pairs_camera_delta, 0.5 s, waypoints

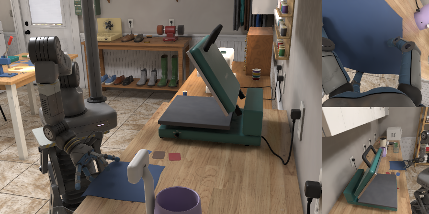R -193 226 1141, 73 65 -22, -52 31 -79, 126, tips 0 -98 105, 39 0 123, 0 99 106, -36 0 123. Camera 605, -3 -94 -34

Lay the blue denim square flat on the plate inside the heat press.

position x=-5 y=-20 z=-6 thumb thumb_x=+0 thumb_y=-1 thumb_z=-1 index index_x=+0 index_y=+0 index_z=+0 middle middle_x=+0 middle_y=+0 middle_z=+0 ring ring_x=+0 ring_y=+0 ring_z=+0
